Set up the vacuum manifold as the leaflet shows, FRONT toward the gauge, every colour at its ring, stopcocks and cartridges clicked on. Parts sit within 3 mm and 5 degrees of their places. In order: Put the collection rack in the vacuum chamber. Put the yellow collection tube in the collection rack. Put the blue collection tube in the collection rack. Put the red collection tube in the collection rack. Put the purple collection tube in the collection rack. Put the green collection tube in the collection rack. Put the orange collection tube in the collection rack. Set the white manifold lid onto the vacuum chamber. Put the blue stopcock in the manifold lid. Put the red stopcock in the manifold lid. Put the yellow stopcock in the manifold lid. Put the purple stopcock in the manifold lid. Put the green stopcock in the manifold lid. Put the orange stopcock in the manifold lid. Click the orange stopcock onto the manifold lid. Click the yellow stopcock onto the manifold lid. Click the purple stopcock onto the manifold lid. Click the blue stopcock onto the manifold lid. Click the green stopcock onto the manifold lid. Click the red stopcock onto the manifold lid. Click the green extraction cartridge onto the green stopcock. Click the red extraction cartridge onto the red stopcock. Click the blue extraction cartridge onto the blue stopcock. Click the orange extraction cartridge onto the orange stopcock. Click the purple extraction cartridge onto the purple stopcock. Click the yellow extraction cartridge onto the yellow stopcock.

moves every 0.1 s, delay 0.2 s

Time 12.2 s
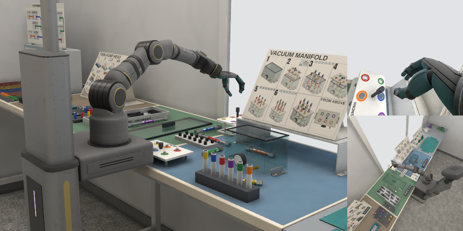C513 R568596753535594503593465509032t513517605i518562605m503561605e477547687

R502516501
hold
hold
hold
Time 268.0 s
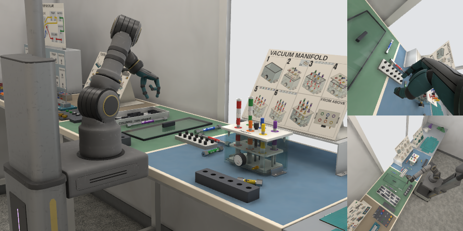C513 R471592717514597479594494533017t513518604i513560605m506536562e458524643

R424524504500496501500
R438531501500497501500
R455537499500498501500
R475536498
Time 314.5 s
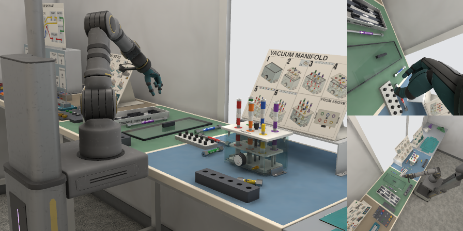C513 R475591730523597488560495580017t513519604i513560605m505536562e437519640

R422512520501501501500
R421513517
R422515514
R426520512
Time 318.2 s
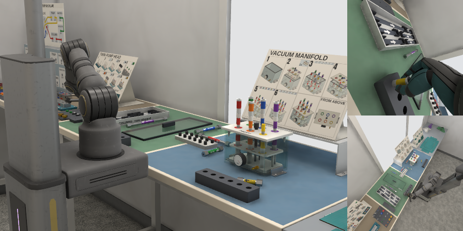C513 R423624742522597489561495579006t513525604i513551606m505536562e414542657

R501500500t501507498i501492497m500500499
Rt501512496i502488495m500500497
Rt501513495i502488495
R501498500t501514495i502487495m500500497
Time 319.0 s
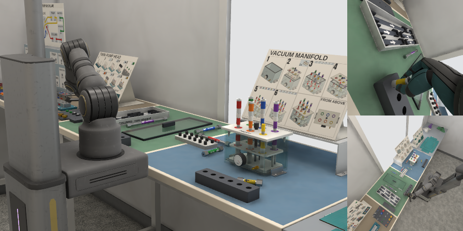C513 R423623742522597489561495579004t513526604i513549605m505536557e415542657

R501475499
R501481500m500500498
R501488500
hold
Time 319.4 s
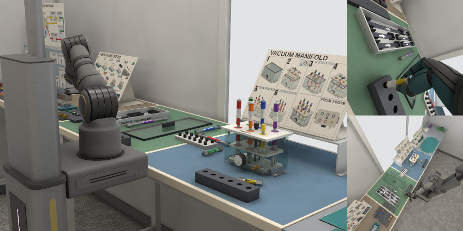C513 R423615742522597489561495579004t513526604i513549605m505537555e416538655

Ri502488496m500501499
hold
hold
R503490499
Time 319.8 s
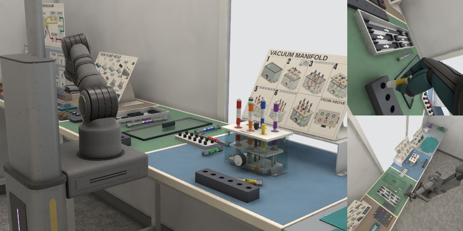C513 R423613742522597489561495579004t513527604i513550605m506537553e416538654

R507480499
R521469500
R537464500
R556466499
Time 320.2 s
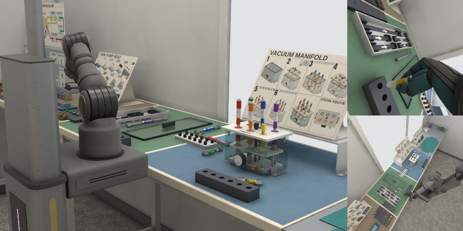C513 R425608742522597489561495579004t513527604i513550605m506537553e418535653

R569471498
R577477495
R579479493
R580480489
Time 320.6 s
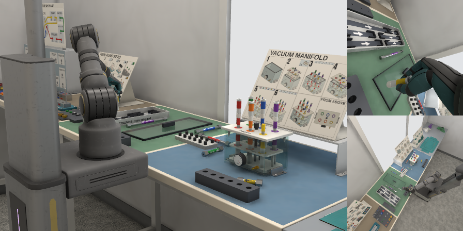C513 R446598741522597489561495579004t513527604i513550605m506537553e427528649

R580480487
R579480483
R578480480
R576480477
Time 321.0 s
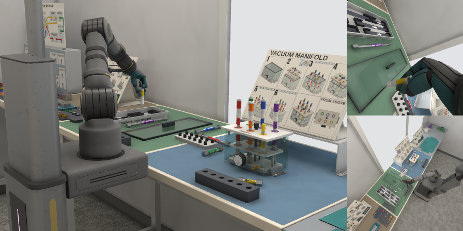C513 R473591737522597489561495579004t513527604i513550605m506537553e437523645

R576481473
R574481469
R573480465500500500500
R570480461
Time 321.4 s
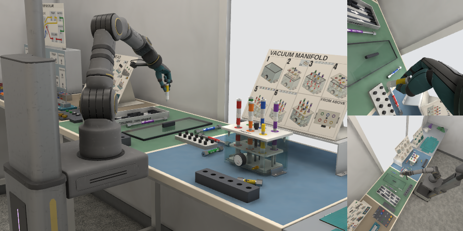C513 R499585728522597489561495579004t513527604i513550605m506537553e446520640

R568480458499500500500
R566480454
R563481450
R560480446t502513496i502487495
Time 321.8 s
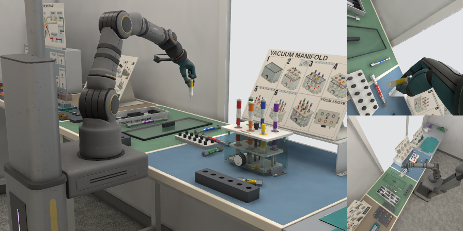C513 R522578713521597488561496579004t513527604i513550605m506537553e453518634

R556480443
R553480440
R550481438
R546481435
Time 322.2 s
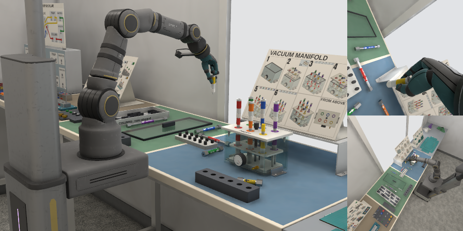C513 R541571694522597488561496579004t513527604i513550605m506537553e458516626

R543481433
R539481430499500500500
R537482428
R533485427
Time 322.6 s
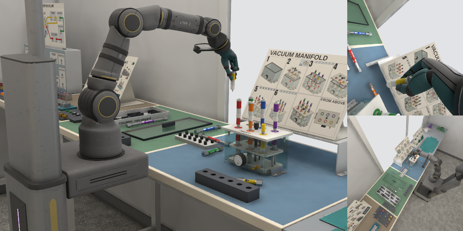C513 R556565671521597488561496579004t513527604i513550605m506537553e462515619

R531490426
R527498428
R523507431
R518519441
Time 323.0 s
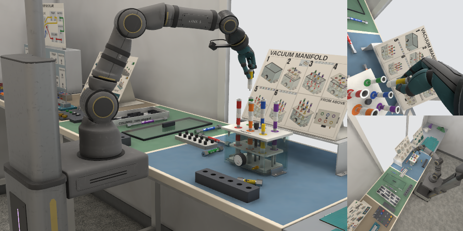C513 R566561645521597488561497579004t513527604i513550605m506537553e466516614

R513530452
R509539467
R506544479
R503540489
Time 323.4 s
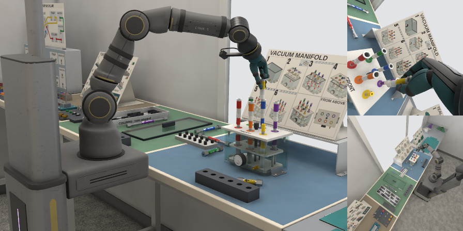C513 R571570627521597488561497579004t513527604i513550605m506537553e469517610

R501531495
R500518499
hold
hold
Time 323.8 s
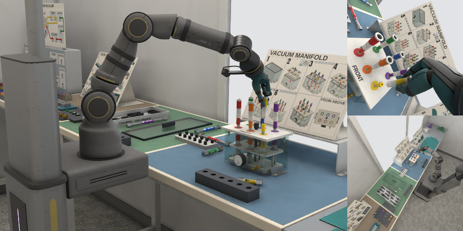C513 R571581624521597488561497579004t513527604i513550605m506537553e471518609

hold
R500500500
hold
R500501500
R500504501500499501500
R500505501
R500505501
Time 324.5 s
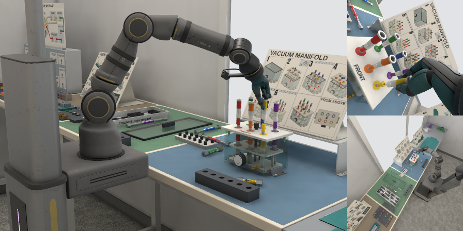C513 R571582624521597487561497579004t513527604i513550605m506537553e472519609

R500503500
R500503500
R500503500
R500503500
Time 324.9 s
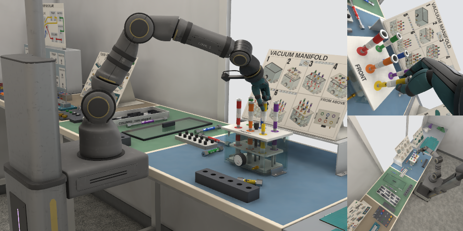C513 R571584625521597488560497580004t513527604i513550605m506537553e472519608

R500504500
R501506500
R501506500
hold
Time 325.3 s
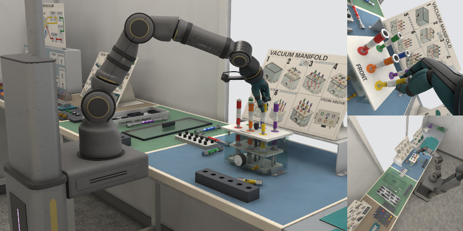C513 R571584625521597488560497580004t513527604i513549605m506537553e472519608

hold
hold
R501508500
R501512500
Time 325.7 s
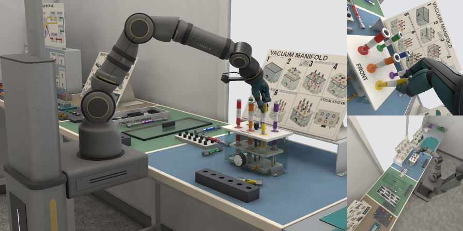C513 R571585625521597488560497580004t513527604i513549605m506537553e472519608

R500515500
R500517501
hold
R501511500
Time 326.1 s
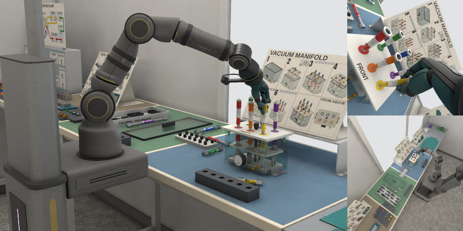C513 R571587625521597488560497580004t513526604i513549605m506538553e473519608

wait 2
R501507500
R501503500
R501501500
R501499500t501510497i502490497
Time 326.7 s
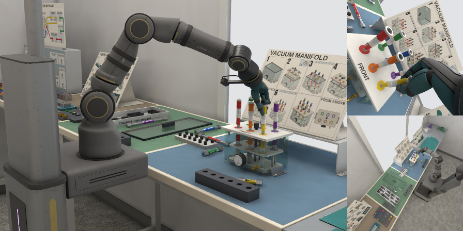C513 R571587625521597488560497580005t513526604i513549605m506538553e473519608

R501499500t500503499i500497499
R501498500t500499500i500501500
R501498500t500499500
R501497500t500498500i500501500
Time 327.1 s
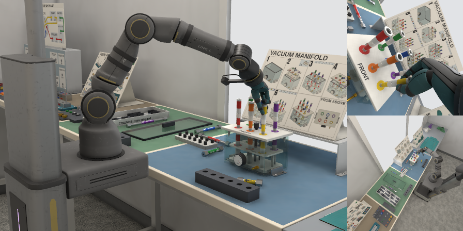C513 R571586625521597488560497580006t513526604i513550605m506538553e473519608

R500495500t500498500i500502500
R500493500t500495500i500507500m500500501
R500487500m500500503
R500479499m500499503
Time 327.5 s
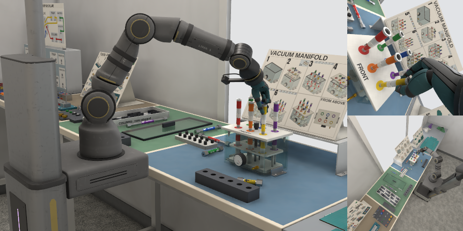C513 R571585625521597488560497580009t512523604i513552605m506538553e472519608

R498470497i499503500m500500505
R496465492t500499500i499502500m500500505
R488466481t500493500i500507500m500500505
R481470469t500488500i500512500m500500502
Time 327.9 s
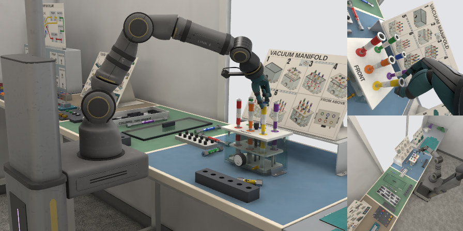C513 R571578624521597488560497580016t512519604i513559605m506537558e470518608

R476475461t500484500i500516500m500500502
R475479459t500482500i500518500
R480485466t500482499i500518499
R485490476t500486498i500513498
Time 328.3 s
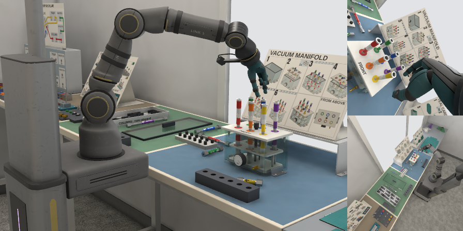C513 R564568614521597488560497580036t512506605i512573606m506537561e463514606

R492495487
hold
hold
R501500500
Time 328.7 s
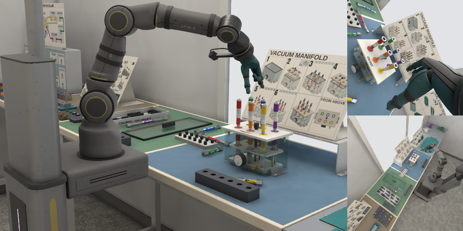C513 R559564606521597488560497580060t512490603i512589604m506537562e459513604

hold
hold
R500500500
hold
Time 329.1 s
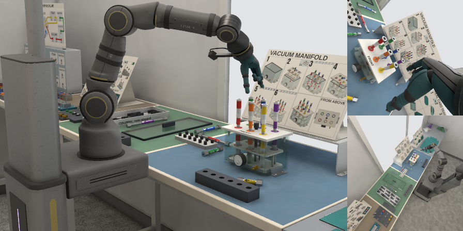C513 R559564606521597488560497580061t512490603i512589604m506537562e459513604

hold
hold
hold
hold
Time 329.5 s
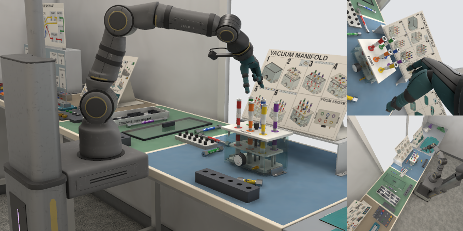C513 R559564606521597488560497580061t512490603i512589604m506537562e459513604

hold
hold
hold
hold
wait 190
done
